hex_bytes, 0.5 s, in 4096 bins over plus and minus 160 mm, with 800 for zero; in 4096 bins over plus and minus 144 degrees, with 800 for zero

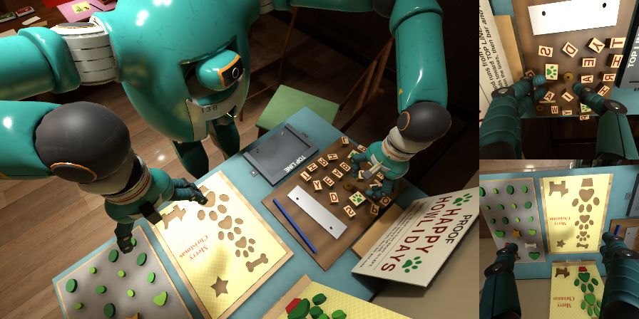R -145 400 126, 0 100 0, 78 0 63, 126, tips 0 -75 146, 12 74 147, -12 74 147. L 314 547 268, 0 100 1, -55 -1 83, 40, tips 0 29 145, 12 -28 147, -12 -28 147. Base. Camera 664, -2 85 53, 100 3 0

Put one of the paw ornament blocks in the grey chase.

8008008008008008000008008008008008008008008008007E1734A36800800800AF18008008008008008008008008008057FF800
